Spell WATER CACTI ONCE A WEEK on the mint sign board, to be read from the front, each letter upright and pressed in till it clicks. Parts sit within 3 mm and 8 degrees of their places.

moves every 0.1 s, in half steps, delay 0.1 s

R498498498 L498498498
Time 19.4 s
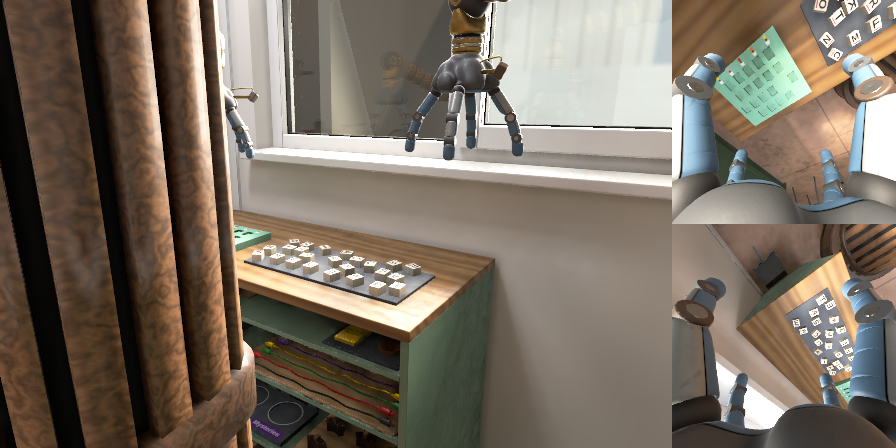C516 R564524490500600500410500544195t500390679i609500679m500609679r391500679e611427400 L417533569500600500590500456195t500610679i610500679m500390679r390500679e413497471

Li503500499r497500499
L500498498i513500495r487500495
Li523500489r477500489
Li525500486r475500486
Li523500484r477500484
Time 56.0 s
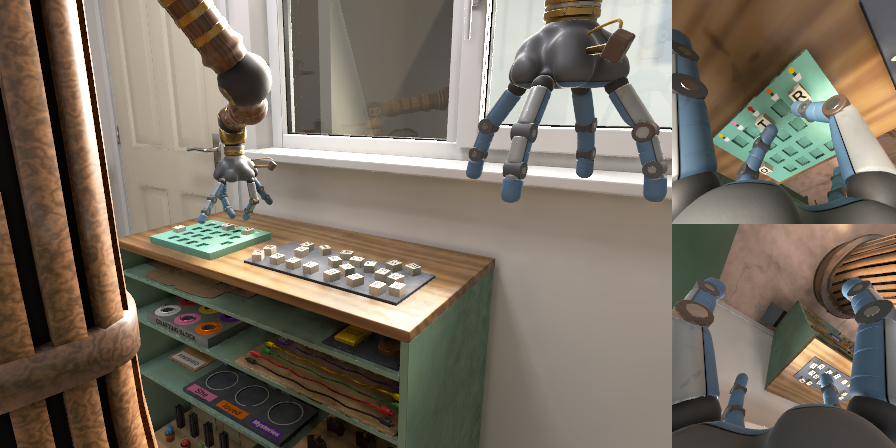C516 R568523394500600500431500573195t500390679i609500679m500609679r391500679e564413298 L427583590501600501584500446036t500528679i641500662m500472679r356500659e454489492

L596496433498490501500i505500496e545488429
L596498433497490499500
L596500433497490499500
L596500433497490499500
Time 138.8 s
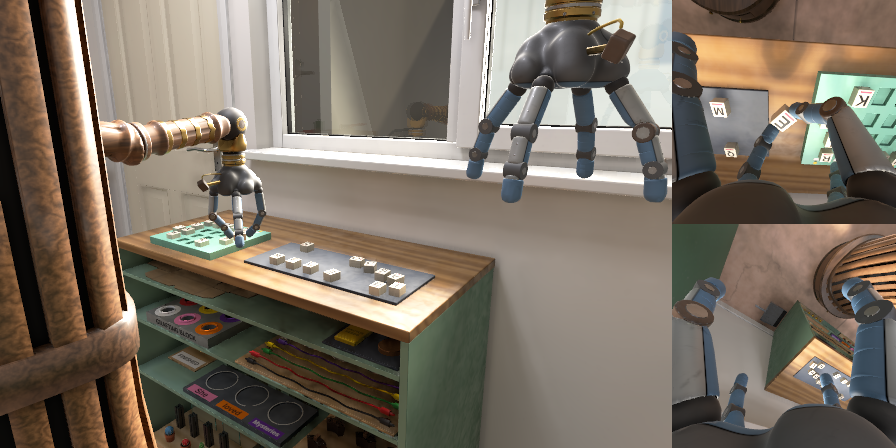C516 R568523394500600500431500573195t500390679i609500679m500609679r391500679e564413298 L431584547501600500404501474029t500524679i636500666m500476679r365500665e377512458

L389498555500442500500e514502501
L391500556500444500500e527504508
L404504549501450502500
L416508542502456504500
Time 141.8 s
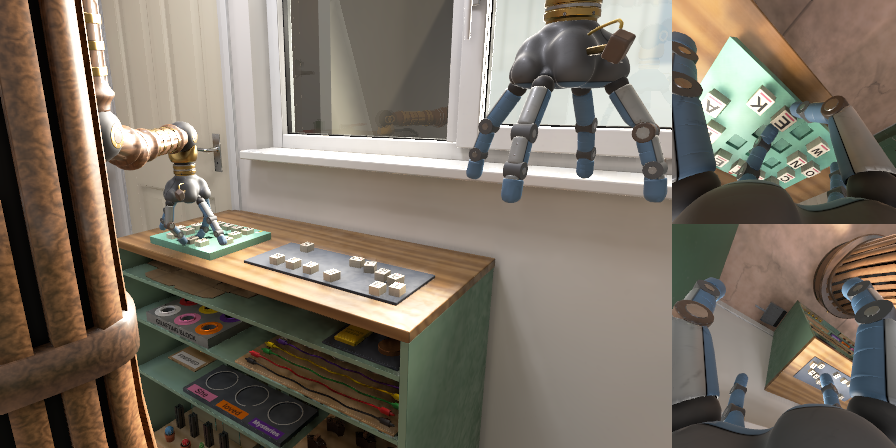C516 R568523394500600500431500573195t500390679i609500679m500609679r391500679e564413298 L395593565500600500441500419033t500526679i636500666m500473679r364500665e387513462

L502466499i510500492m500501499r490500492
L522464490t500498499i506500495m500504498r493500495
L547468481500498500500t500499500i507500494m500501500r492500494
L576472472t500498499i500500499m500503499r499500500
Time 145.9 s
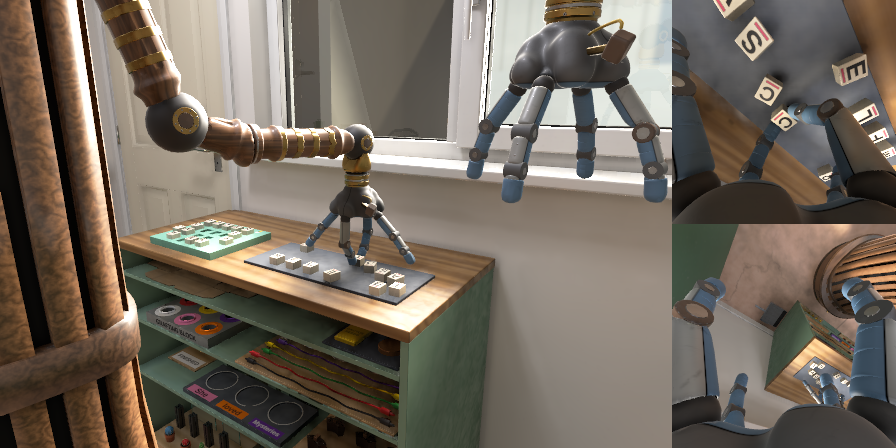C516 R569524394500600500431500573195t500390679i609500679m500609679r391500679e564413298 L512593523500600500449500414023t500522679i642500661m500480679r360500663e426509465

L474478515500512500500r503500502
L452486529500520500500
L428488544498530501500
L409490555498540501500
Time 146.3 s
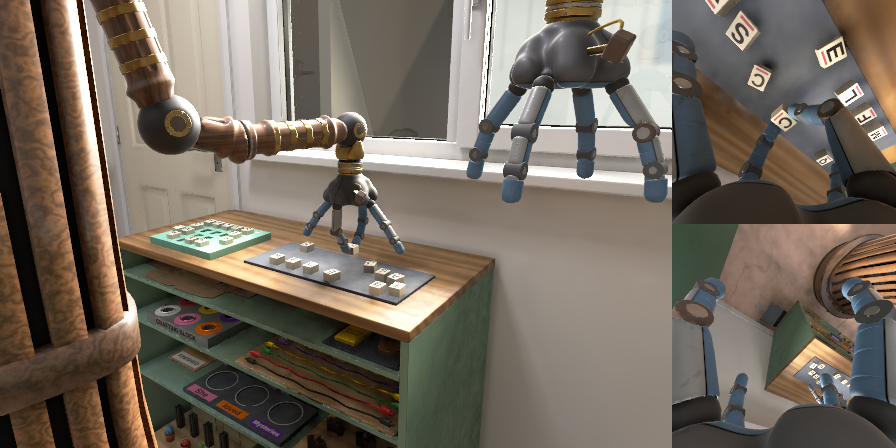C516 R569523394500600500431500573195t500390679i609500679m500609679r391500679e564413298 L506587526500600501441501419023t500522679i637500665m500479679r363500665e421510465

L397492562500544500500
L393494566500546500500
L393496566500548500500
L393498563500548500500
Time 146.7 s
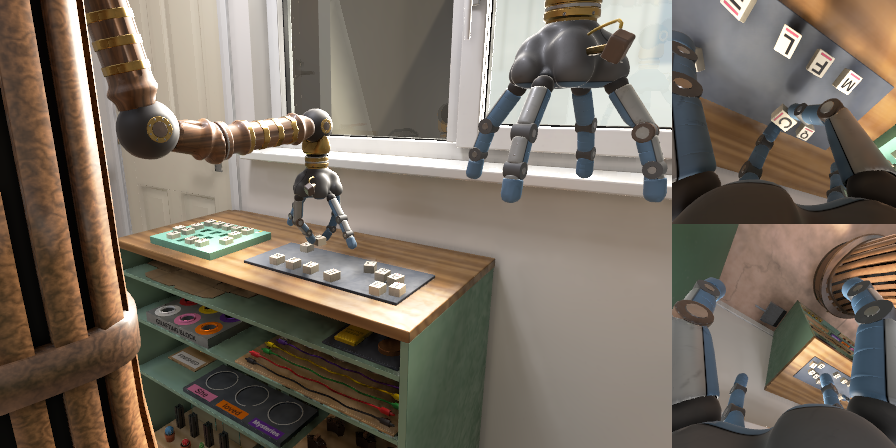C516 R568523394500600500431500573195t500390679i609500679m500609679r391500679e564413298 L484585540500600500418500443023t500522679i637500665m500479679r363500665e411512466

L394496565501546502500
L393496566501546502500
L393496566503548501500
L392496564503548501500
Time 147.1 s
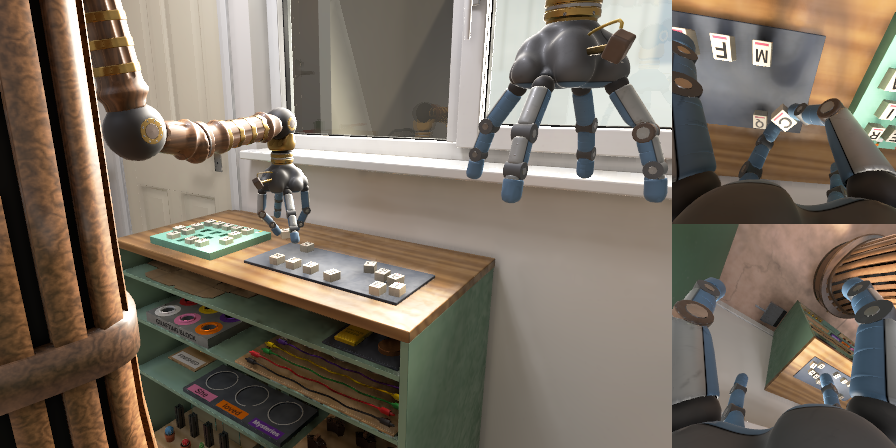C516 R568523394500600500431500573195t500390679i609500679m500609679r391500679e564413298 L461585555500600499403500476023t500522679i637500665m500479679r363500665e405512467

L392496564501546502500
L394496565501546502500
L394498565501548502500
L394498565503548501500
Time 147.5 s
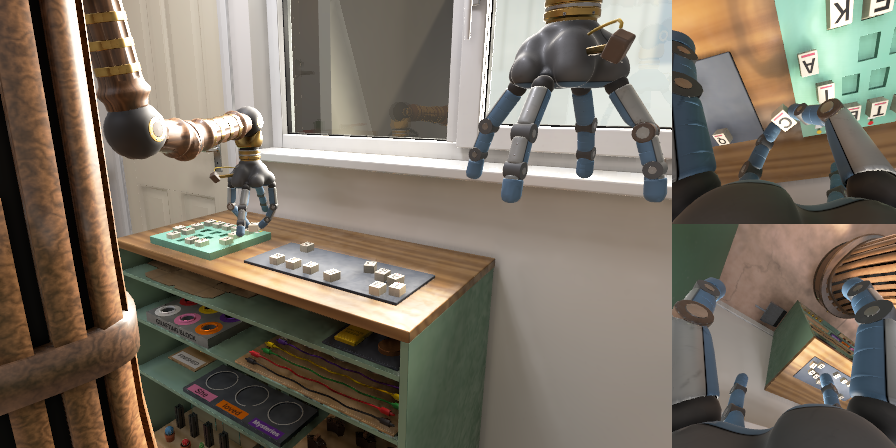C516 R568523394500600500431500573195t500390679i609500679m500609679r391500679e564413298 L437584569501600499401501513023t500522679i637500665m500479679r363500665e405512470

L396500564503546501500e524490544
L405504559501542502500
L421506551501536502500
L439508538503526501500
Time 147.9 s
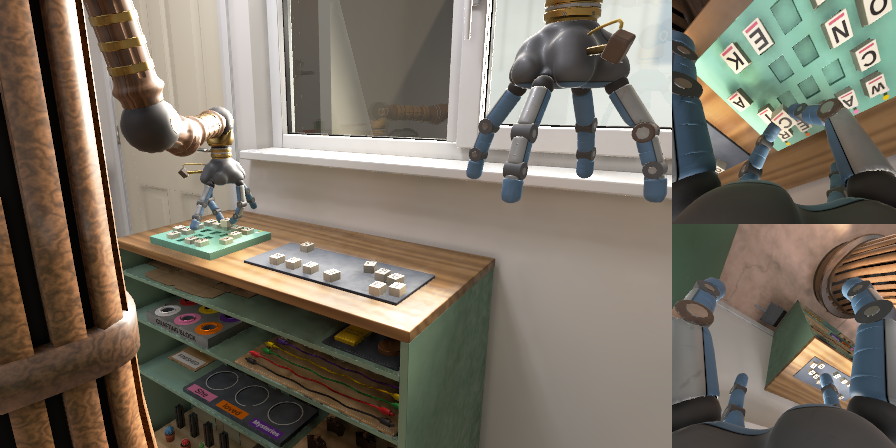C516 R568523394500600500431500573195t500390679i609500679m500609679r391500679e564413298 L415584583501600499412501547023t500522679i637500665m500479679r363500665e409510480

L461510524503516501500
L481512511502508504500
L495510503
L500506500
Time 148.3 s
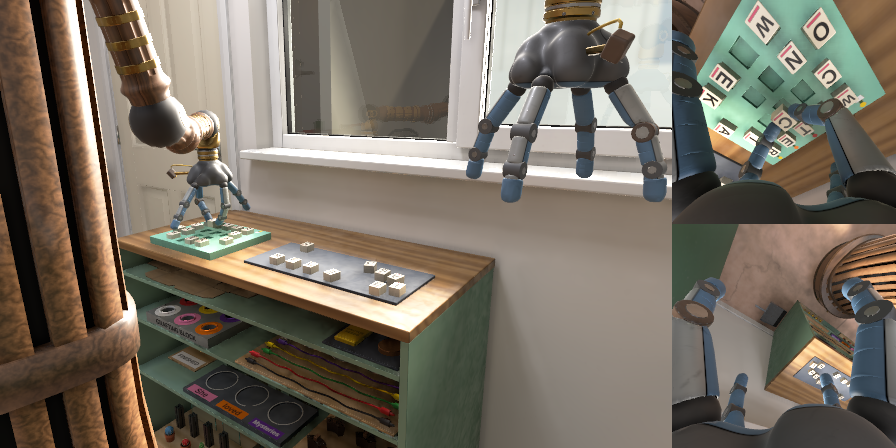C516 R568523394500600500431500573195t500390679i609500679m500609679r391500679e564413298 L405587589500600499420501560023t500522679i637500665m500479679r363500665e410508486

hold
L500500500
hold
hold
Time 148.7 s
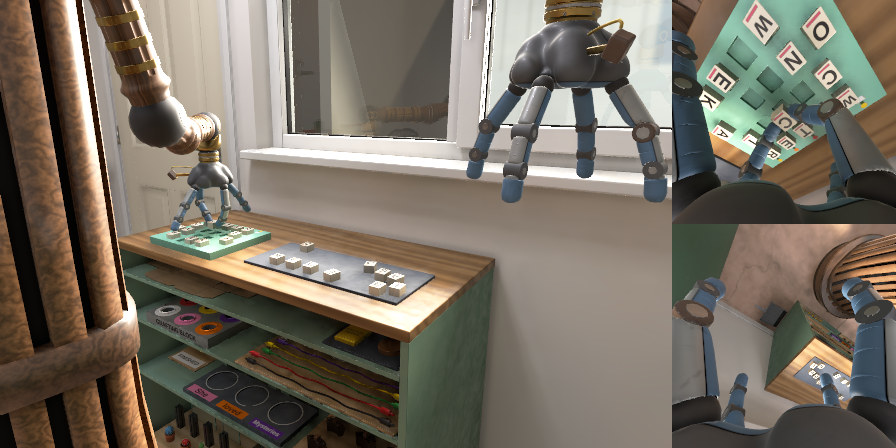C516 R568523394500600500431500573195t500390679i609500679m500609679r391500679e564413298 L405588589500600500420500560023t500522679i637500665m500479679r363500665e410508486

hold
L499512498500498500500
L499522498
L497520499
L497514499
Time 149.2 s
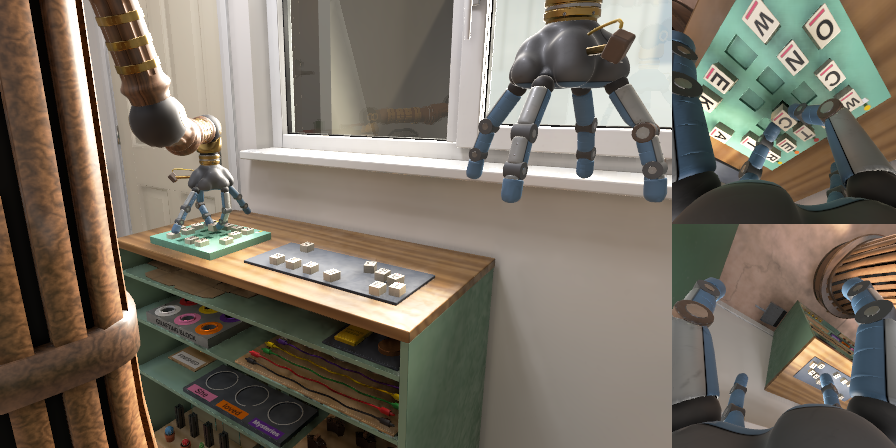C516 R568523394500600500431500573195t500390679i609500679m500609679r391500679e564413298 L406590589500600500419500559023t500522679i637500665m500479679r363500665e410508486

L497510499
L497506499
hold
hold
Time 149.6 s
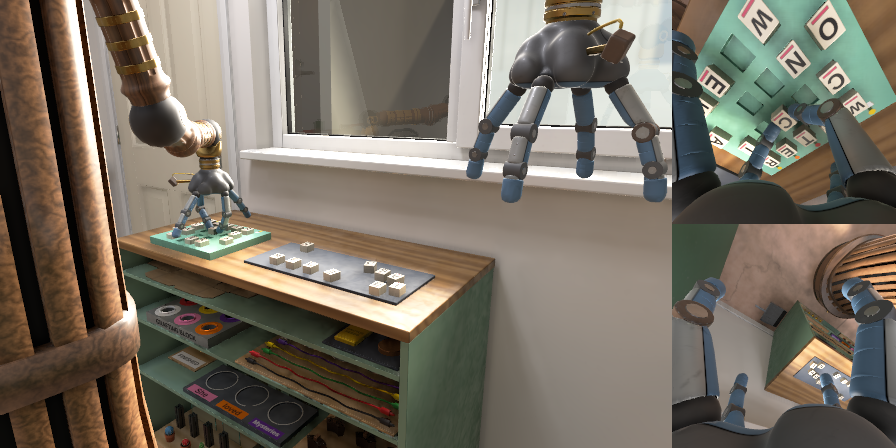C516 R568523394500600500431500573195t500390679i609500679m500609679r391500679e564413298 L405593589500600500419500559023t500522679i637500665m500479679r363500665e410508486

hold
L498502501t500499499m500502499
Lt500499500m500501500
Lt500501500m500499500
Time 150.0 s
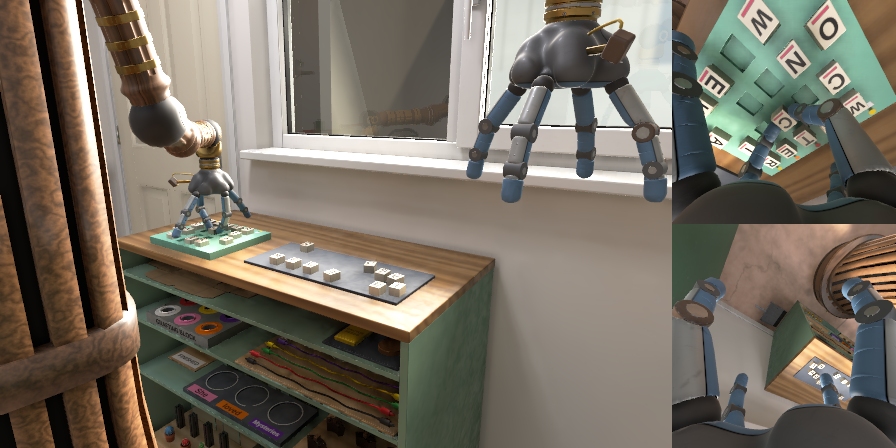C516 R568523394500600500431500573195t500390679i609500679m500609679r391500679e564413298 L405593589500600500419500559023t500522679i637500665m500479679r363500665e410508486

L497500499t500502500m500498500
Lt500502500
L497498499t500502500
L499482498t500501500i501500500m500499500r499500500
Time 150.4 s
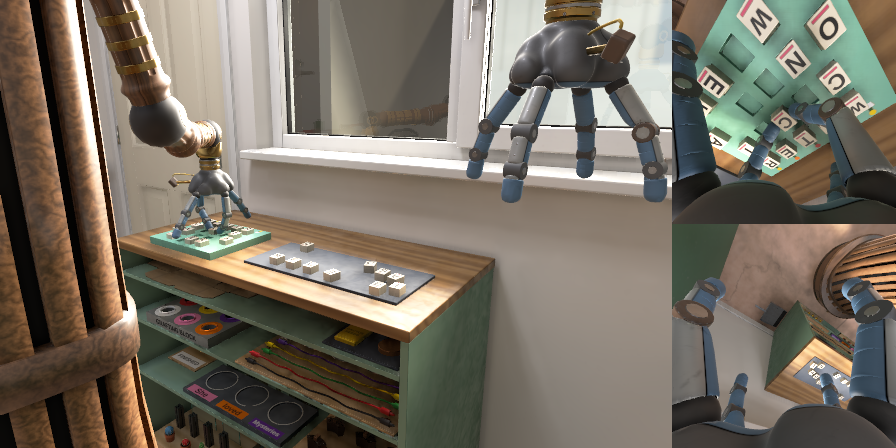C516 R568523394500600500431500573195t500390679i609500679m500609679r391500679e564413298 L405593589500600500419500559027t500523679i637500665m500477679r363500665e410508486

L503466496t500502500i505500496m500497500r495500496
L518466483499506498500t500504500i506500495m500495500r493500495
L538474465499514498500i506500494r495500495
L559478445500522500500i505500496r494500494
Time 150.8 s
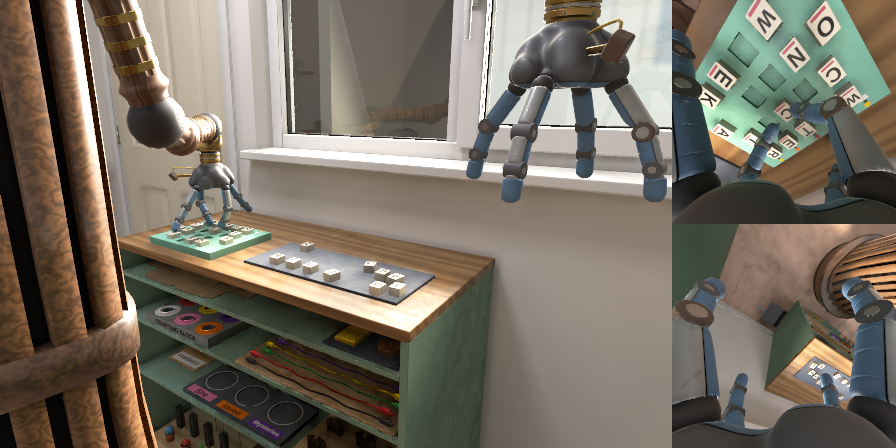C516 R568523394500600500431500573195t500390679i609500679m500609679r391500679e564413298 L407587588500600500420500560031t500526679i640500662m500475679r361500664e409509484

L579480429500528500500r495500496
L590484418499532498500i502500498r497500497
L594486414499534498500
L598492412497534499500i500500499r495500496
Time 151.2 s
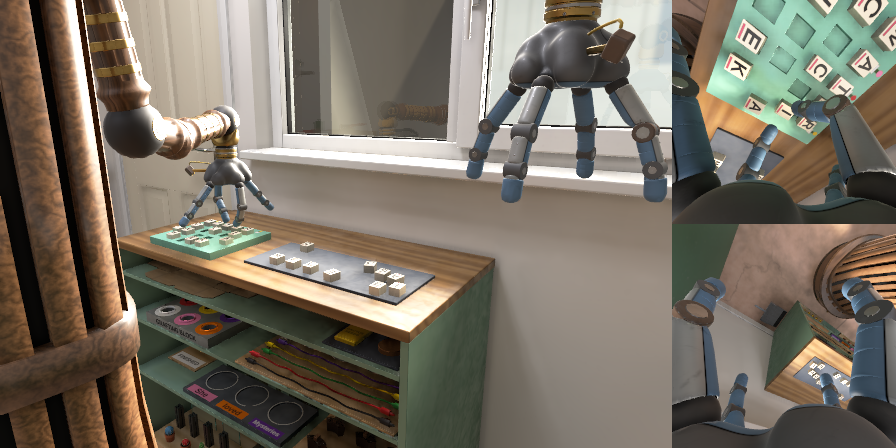C516 R568523394500600500431500573195t500390679i609500679m500609679r391500679e564413298 L424583573499600501434499575037t500528679i646500658m500472679r359500662e402512470

L598498414497534499500i505500496r497500497
L597500415496536497500i505500496r497500497
L597500415496536497500r495500496
L598500412499534498500r495500496
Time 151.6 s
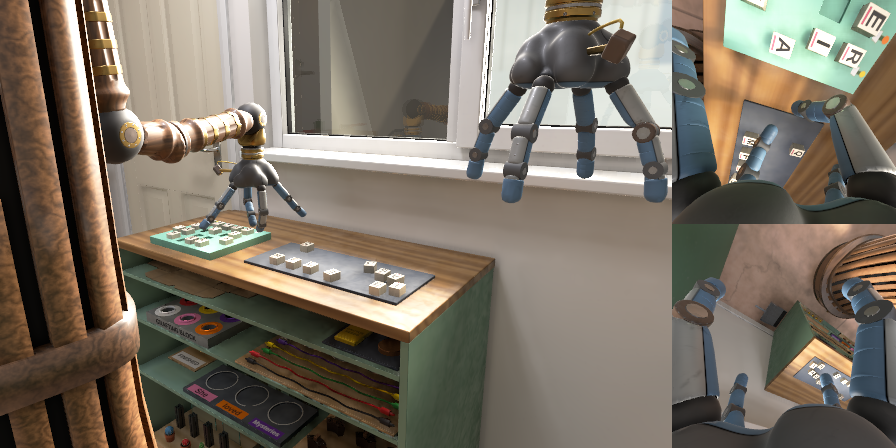C516 R568523394500600500431500573195t500390679i609500679m500609679r391500679e564413298 L446581554499600501456499590037t500528679i644500660m500472679r361500664e396513462

L598500414499534498500
L597500415497534499500r495500496
L597498415497534499500
L597498415499534498500
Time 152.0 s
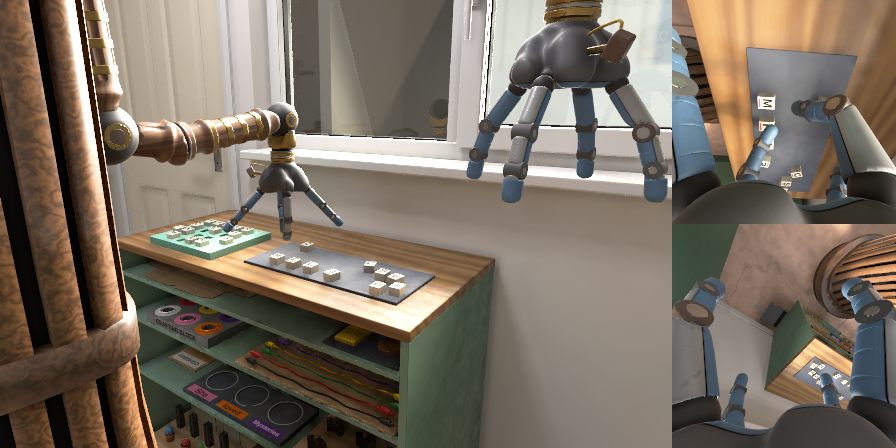C516 R568523394500600500431500573195t500390679i609500679m500609679r391500679e564413298 L469581534499600501482499598037t500528679i646500658m500472679r357500660e395513460

L595500416498534496500r497500497
L595498416498534496500
L597498415499534498500
L597498415499534498500
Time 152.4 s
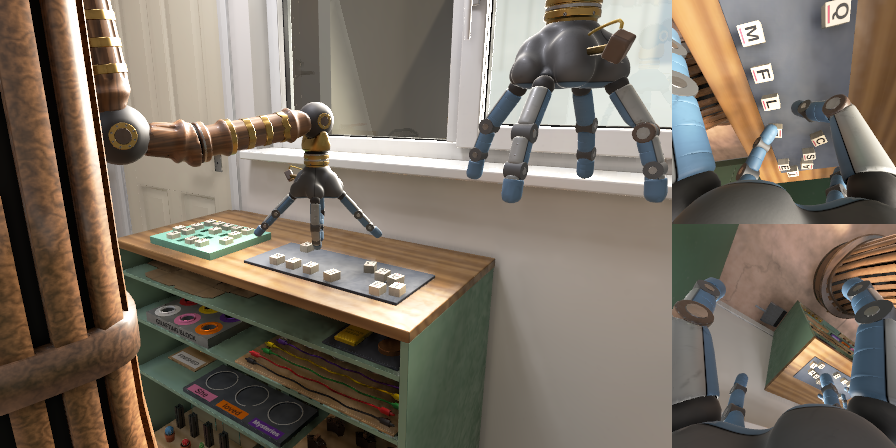C516 R568523394500600500431500573195t500390679i609500679m500609679r391500679e564413298 L491581515500600501508499600037t500528679i646500658m500472679r356500660e401513460

L597498415499534498500
L595502416499534498500
L593508416499534498500
L584512424499532498500e570484494
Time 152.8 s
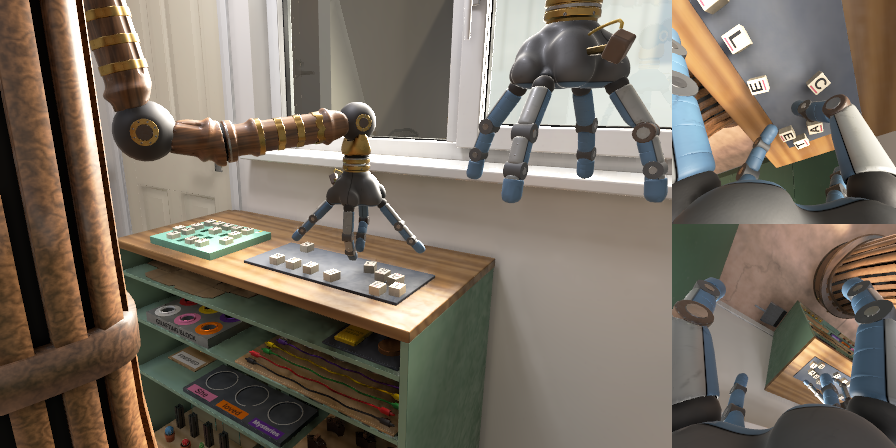C516 R569523394500600500431500573195t500390679i609500679m500609679r391500679e564413298 L513582496500600501534499594037t500528679i646500658m500472679r356500660e414512461

L572516435499526498500
L551518451499518498500
L532516471499512498500
L513514486
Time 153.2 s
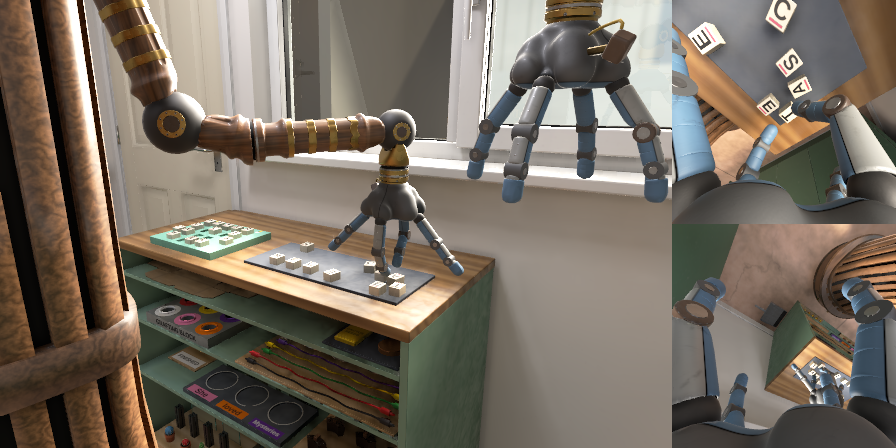C516 R569524394500600500431500573195t500390679i609500679m500609679r391500679e564413298 L529586481499600501553500585037t500528679i646500658m500472679r356500660e427508460

L501512497
L496506502
hold
hold
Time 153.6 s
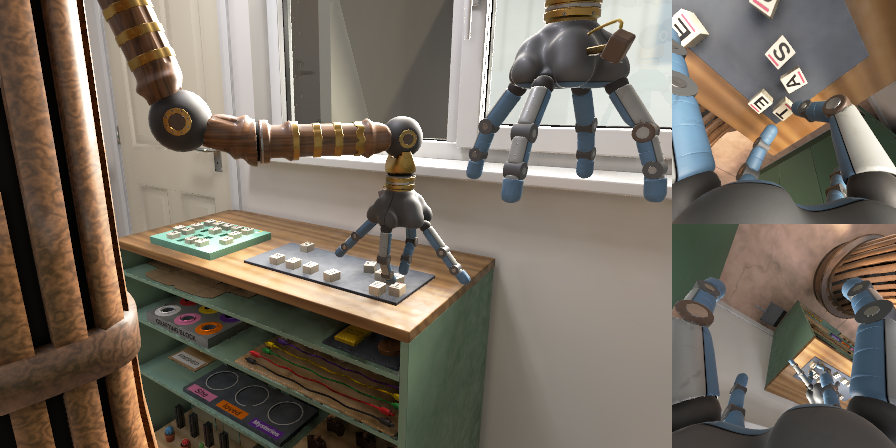C516 R568523394500600500431500573195t500390679i609500679m500609679r391500679e564413298 L531588479500600500555500584037t500528679i646500658m500472679r356500660e429508460

hold
L498520501
L498538501500502500500
L496530500
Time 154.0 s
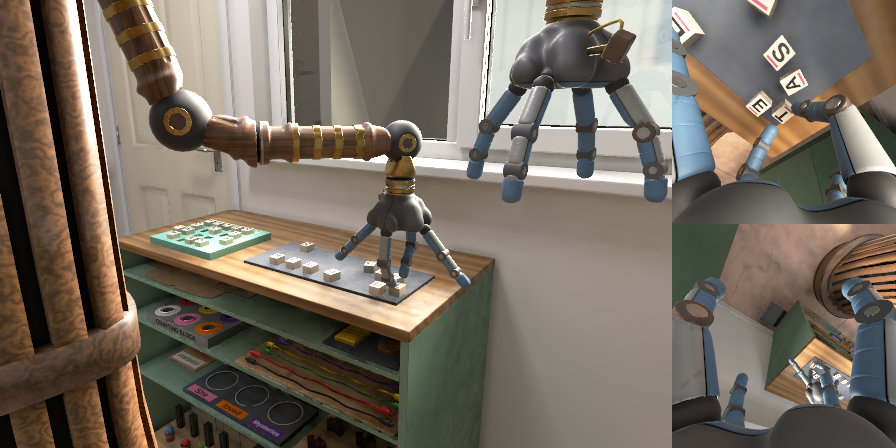C516 R568523394500600500431500573195t500390679i609500679m500609679r391500679e564413298 L531592479499600500555500584037t500528679i646500658m500472679r356500660e429508460

L497514499t500497500m500503500r498500498
Lt500495500m500505500
Lm500505500
Lt500495500m500506500r497500497
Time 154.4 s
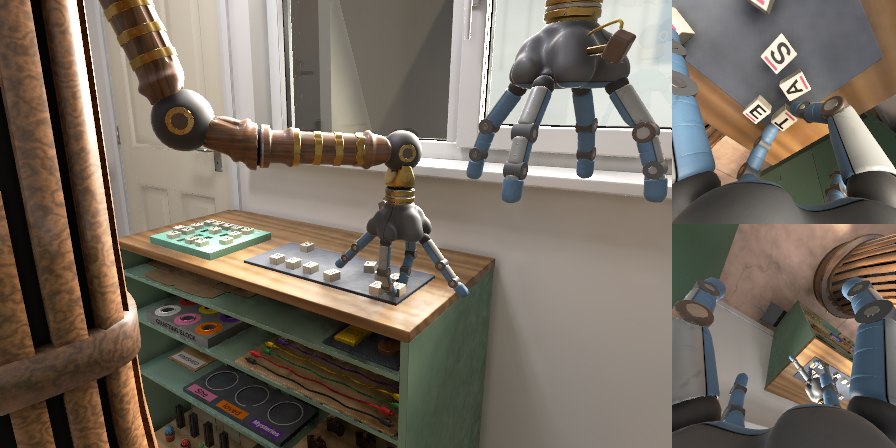C516 R568523394500600500431500573195t500390679i609500679m500609679r391500679e564413298 L531595479500600500555500583031t500525679i646500658m500475679r357500661e430507460

Lt500499499m500503498
Lt500498498i498500502m500504497r499500499
L498496501i496500503r501500500
L498476501i495500504r501500501
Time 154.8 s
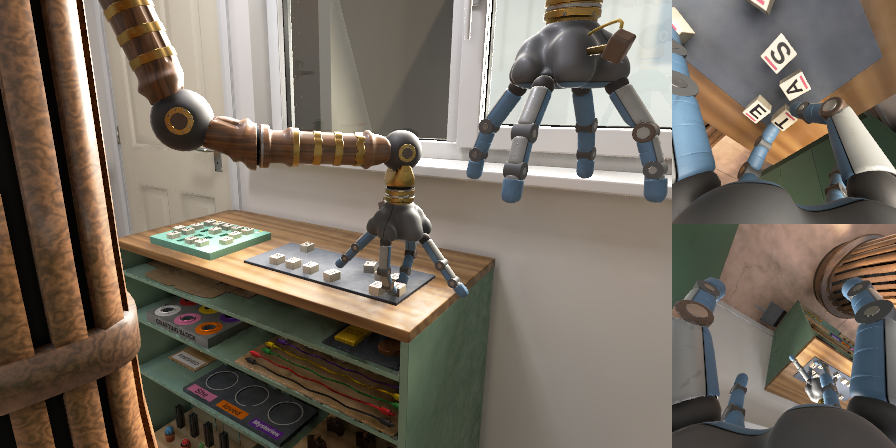C516 R568523394500600500431500573195t500390679i609500679m500609679r391500679e564413298 L531595479500600500555500583029t500525679i645500658m500476679r358500661e430507460

L495456503m500503499
L484464509500492500500i494500504
L474480519500482500500
L454488537500468500500
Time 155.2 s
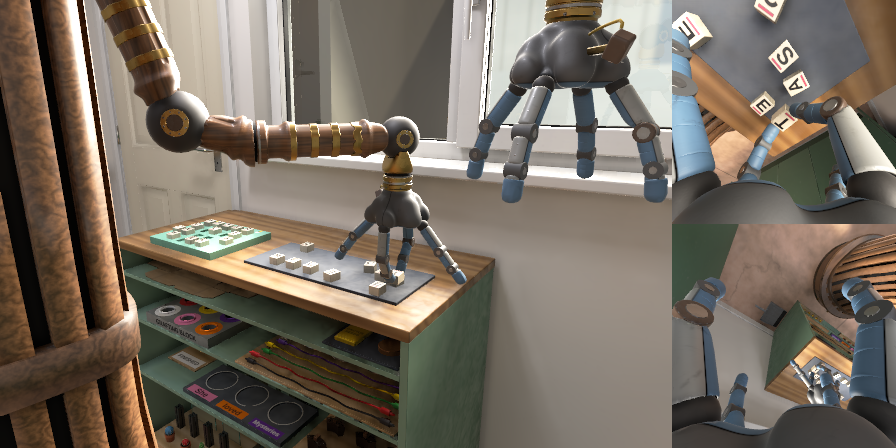C516 R568523394500600500431500573195t500390679i609500679m500609679r391500679e564413298 L530588481500600500552500586029t500524678i639500663m500476679r359500662e428508460

L436488554500454500500
L419490568500442500500
L407490579500432500500
L402494584498428501500
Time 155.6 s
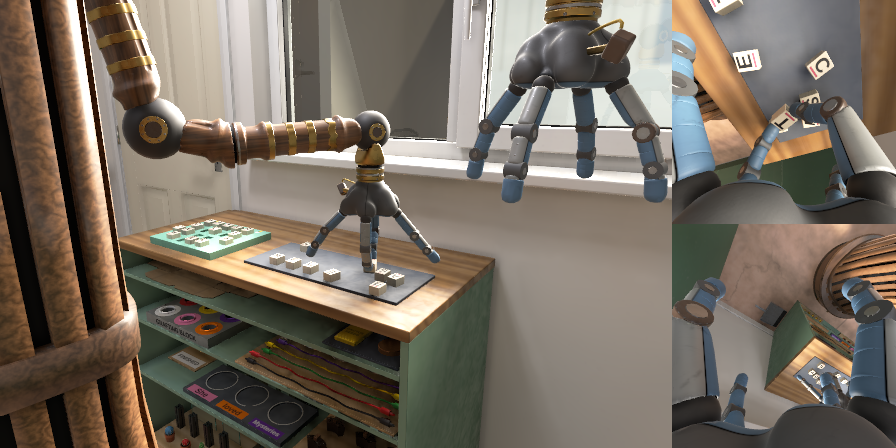C516 R568523394500600500431500573195t500390679i609500679m500609679r391500679e564413298 L515586494501600500515500599029t500524678i636500665m500476679r359500662e417511461

L402498584498428501500
L403498581501428502500
L403498581501430502500
L404496583501430502500
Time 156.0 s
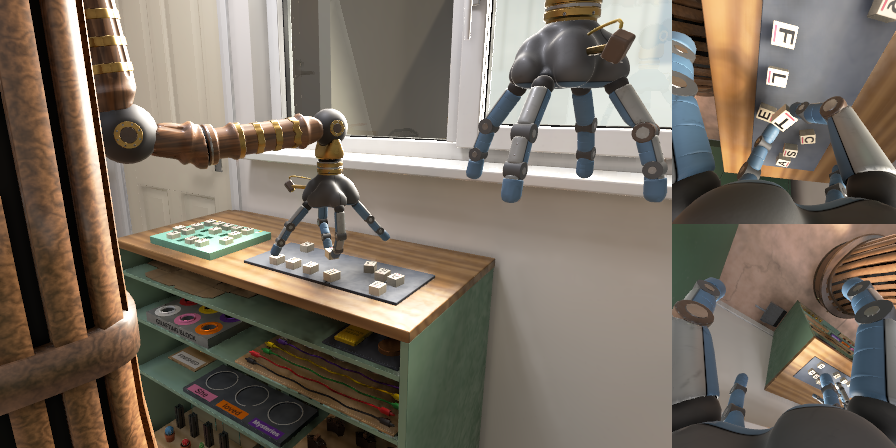C516 R568523394500600500431500573195t500390679i609500679m500609679r391500679e564413298 L494585512501600500460500591029t500524678i636500665m500476679r359500662e404513460

L402496584501428502500
L402498584500428500500
L404498583500430500500
L403498581501430502500
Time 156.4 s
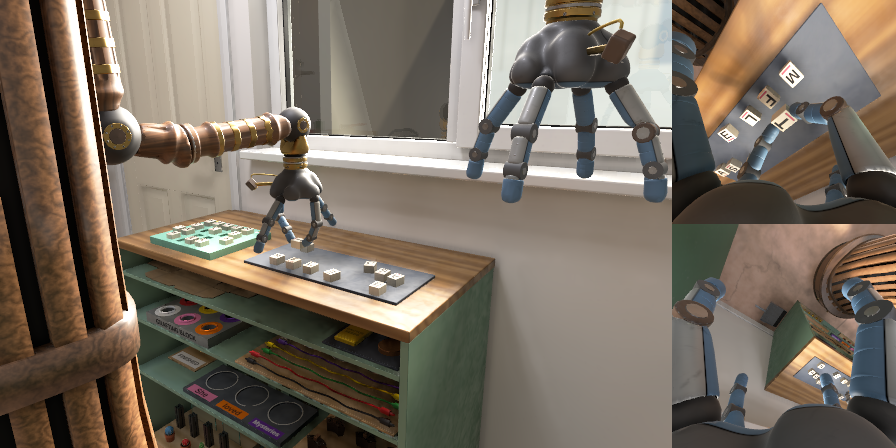C516 R568523394500600500431500573195t500390679i609500679m500609679r391500679e564413298 L472584531501600500417501556029t500524678i636500665m500476679r359500662e396513460

L403498581501430502500
L403496581501430497500
L402496584500428496500
L402498584502428495500
